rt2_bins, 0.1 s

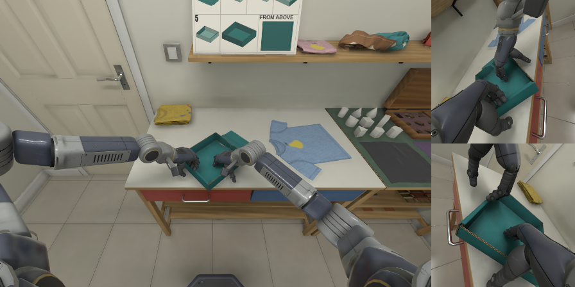R 545 -38 819, -1 -3 -100, 73 68 -3, 96, tips 15 -13 123, 21 106 124, 4 106 125, -13 107 122, -28 104 102. L 514 109 871, 0 1 -100, -68 74 1, 34, tips 15 -23 124, 22 -71 125, 4 -71 125, -13 -72 122, -28 -73 109. Base. Head 0 46. Camera 111 0 1446, 70 0 -72, 0 -100 0

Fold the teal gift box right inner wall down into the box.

0 128 128 128 128 128 128 0 128 128 128 128 128 128 128 128 128 128 128 128 128 128 128 128 129 127 127 128 128 165 128 128 128 127 128 129 128 128 128 128 128 128 128 128 128 128 128 128 128 128
